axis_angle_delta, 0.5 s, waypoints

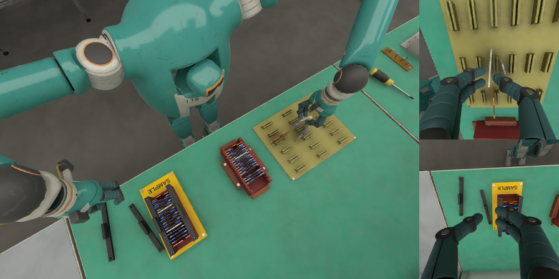R 342 -389 236, 0 0 -100, 0 100 0, 21, tips 0 -20 145, 12 18 147, -12 18 147. L 405 292 76, -5 0 -100, 99 -13 -5, 12, tips 0 15 145, 12 -14 147, -12 -14 147. Base. Camera 500 -175 713, -32 17 -93, 53 85 -3

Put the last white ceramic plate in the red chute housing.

right position: 0.0 0.0 0.0; gripper: 2.2; thumb: 0.0 0.0 0.0; index: 0.0 0.1 0.0; middle: 0.0 0.1 0.0
left position: 0.0 0.0 -0.5; rotation: -0.50 -0.86 -0.05 0.1; gripper: 0.4; thumb: 0.0 -0.4 0.0; index: 0.0 0.6 0.0; middle: 0.0 0.5 0.0
base: 0.0 0.0 0.0
